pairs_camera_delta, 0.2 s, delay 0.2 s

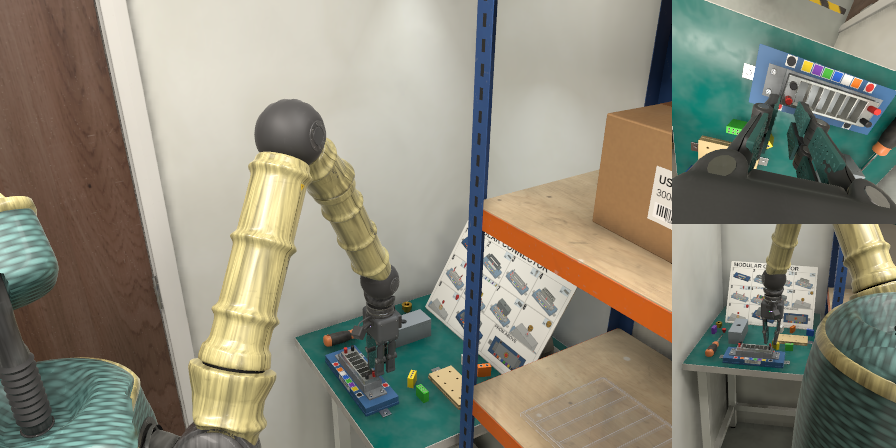R 108 332 1442, 5 90 43, -43 -37 82, 22. Camera 1009, -6 -90 -43

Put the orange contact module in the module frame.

position x=+42 y=-35 z=-11 rotation rx=+0.4 ry=+15.0 rz=+7.0 grip=+19
